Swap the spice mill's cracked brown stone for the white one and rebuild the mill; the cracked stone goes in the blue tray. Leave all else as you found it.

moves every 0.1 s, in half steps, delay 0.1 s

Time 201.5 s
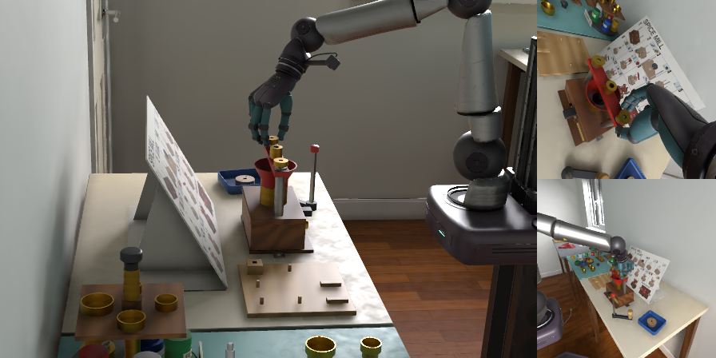C520 R510646712500600500430500429037t515521625i524572626m507573625r490541566l479539560e609566719

R485498452
R472498457t500503499
R459500466t499507499
R447500489t497509498
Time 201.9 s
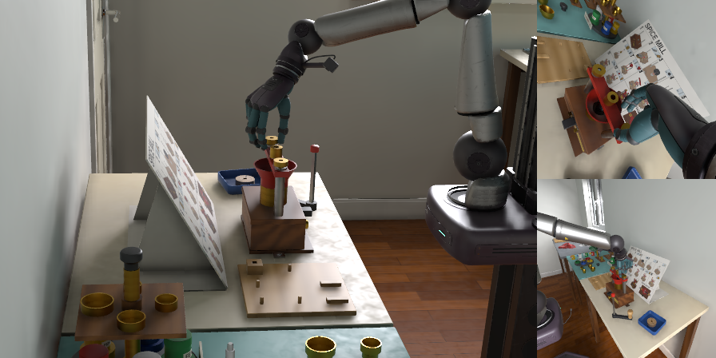C520 R508645705500600500430500429043t517515625i524572626m507573625r490541566l479539560e608566719

R444500514t495509499
R461500544t495506499
R490500559t499501500
R524498559t501497500
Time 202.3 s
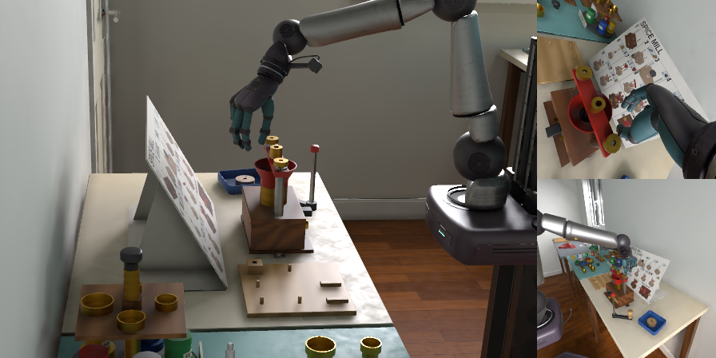C520 R499646705500600500430500429033t514525624i524572626m507573625r490541566l479539560e600568720

R550498545
R560498522t501497501
R560498504
R541498496
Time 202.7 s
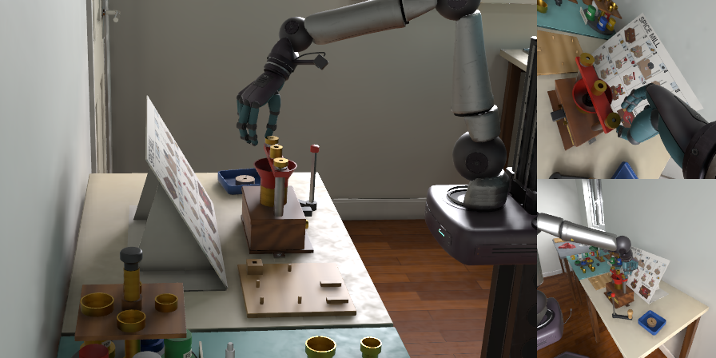C520 R506646713500600500430500429036t515521624i524572626m507573625r490541566l479539560e606567720

R522498496
hold
hold
hold
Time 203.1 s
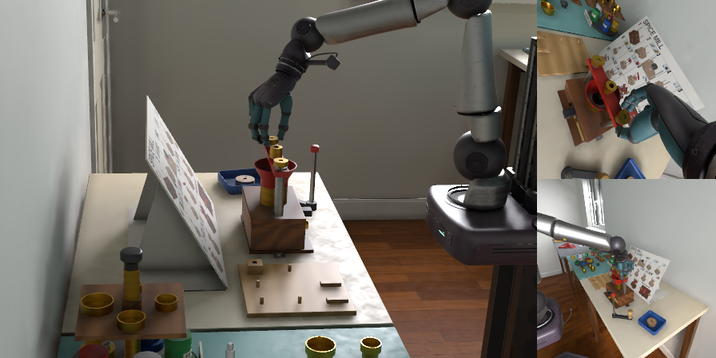C520 R510645712500600500430500429037t515521625i524572626m507573625r490541566l479539560e609566720

R502500500500502500500t500506500i500494500m500495501
R502500500500504500500m500490501
R502500500500510500500t500506500i500493500m500495500
R502498502500516500500t500506499i500494499m500494499
R502498502500538500500t501510497i499494498m499493497
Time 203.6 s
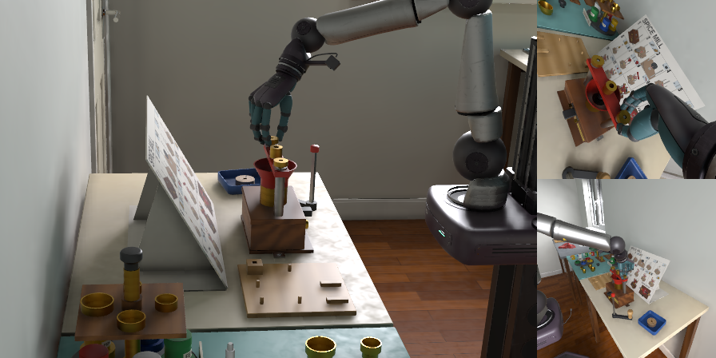C520 R510646712500600500429500430025t515526625i524566626m507567626r490541566l479539560e609566719

R502498502500560500500t503530489i498485495m499483493r500500497l500500498
R502498500502576500500t505538483i497481493m499479490
R504498500502582500500t505536484i497482493m499480491r500500497l501500497
R502498500502582500500i496482493r500500497l501501497
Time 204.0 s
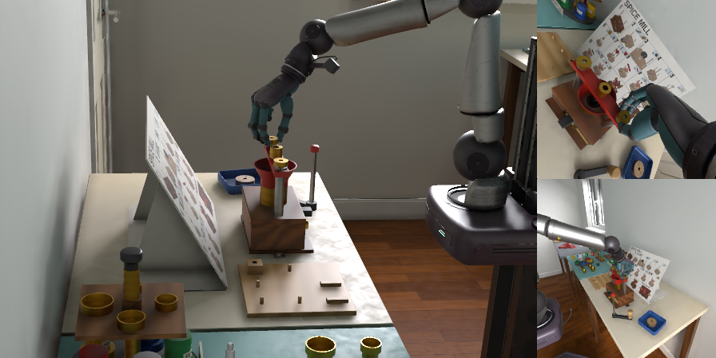C520 R510646712501600500412501453020t514529624i525564625m507565625r490541564l479539558e615565717

R502498500500582502500t507533486i496484494r500500497
R502498500500580502500i496483494r500500497l500500498
R502498502500578502500r500500497l500500498
R502498502500580500500t508531488i497485495m499483493l500500498
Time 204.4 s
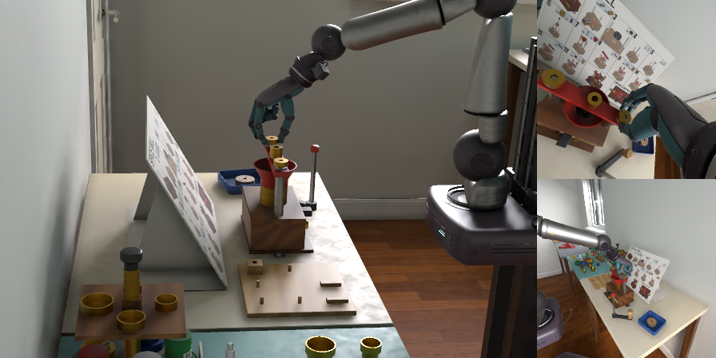C520 R510646712501600500400501498020t512530624i524563625m506566625r490541561l479540555e621565715

R502498502500586500500t508527489i497486495m499484493r500501497l500501498
R502496502500592500500t509525491i498487496m499485494l500501498
R502496502502586502500t510522492i498488496l500501498
R502496502502572502500t511521493m500487495r500501499
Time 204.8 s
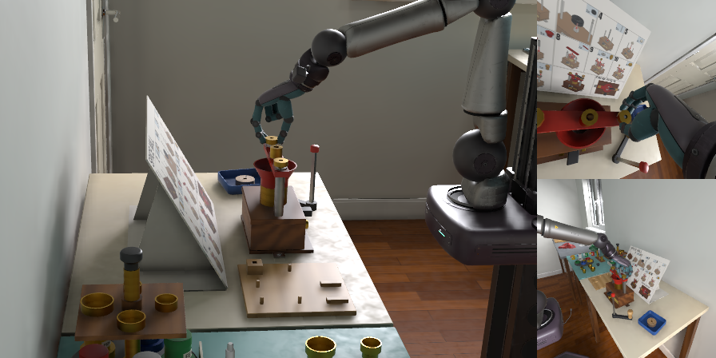C520 R510646712501600500410501543019t510530624i524564625m506565625r490541557l478541552e619565714

R502496500502558500500t512520493i497489496m500488495l500501499
R502498500500494500500t513519494m500489496r499501499
Rr499501499
Rt514520494i497490497
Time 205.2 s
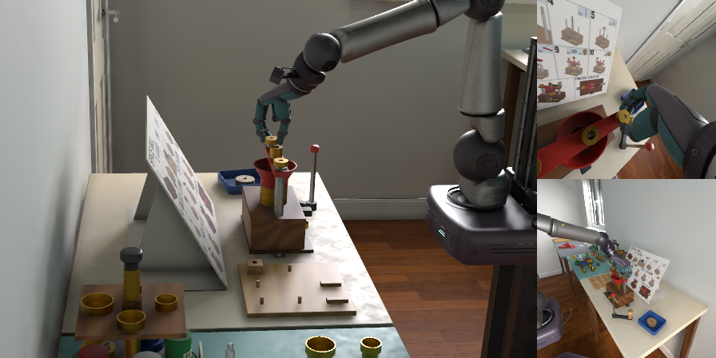C520 R510646712500600501427499569019t509530623i525563625m506565625r490542556l478542551e614565713

hold
hold
Rt509516495i498490497m499492497
R502496498t504506499i499496499m500497499
R502492498t500499500i500501500m500501500
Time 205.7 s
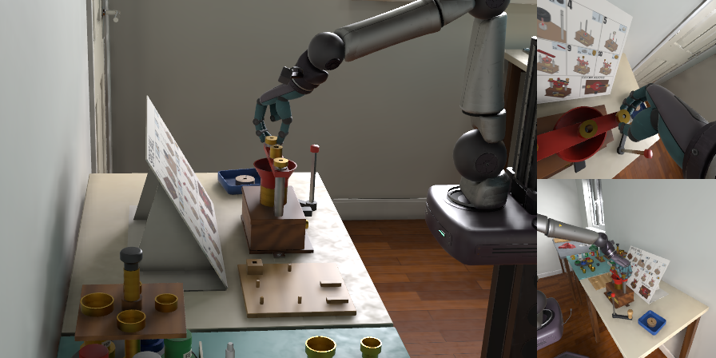C520 R510646712500600501420499560020t512529624i524565625m506564625r490543556l478542551e616565714

R502488500t500497500i500503500m501503500
R502476500t501495500i500505500m500504500
R502468500t502485500i500515500m500515499r500498503l500500502
R502470502t502487500i500512500r500498506l501498505
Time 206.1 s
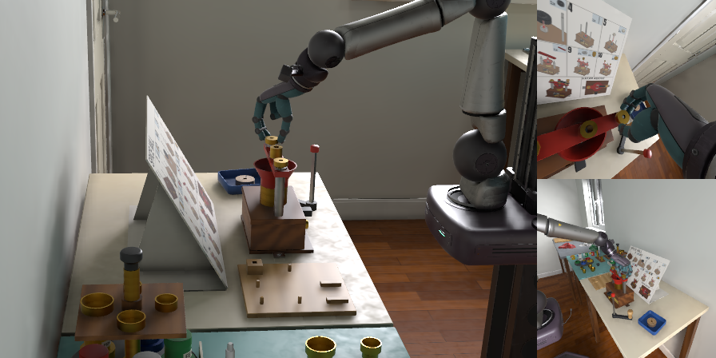C520 R510644712500600500420499560027t512526624i524568625m506568626r490543556l478542551e617565714

R502480502t502492500m500509500r500498506l501497505
Ri500501500r500500503l501498505
Rm500499500r500500502l500500503
Rr500500502l500500502
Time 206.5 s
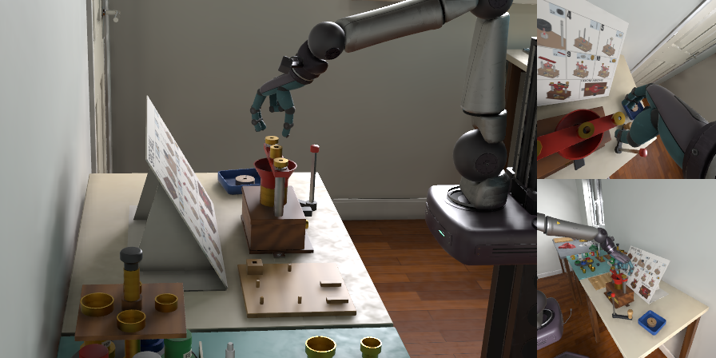C520 R510640712500600500420500560051t514514624i524580625m506580625r490540562l479539556e618565714

Rl500500502
Rr500500502
Rr500500502
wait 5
R502500502
hold
hold
R503486490500496500500t501497500i500503500m500503500
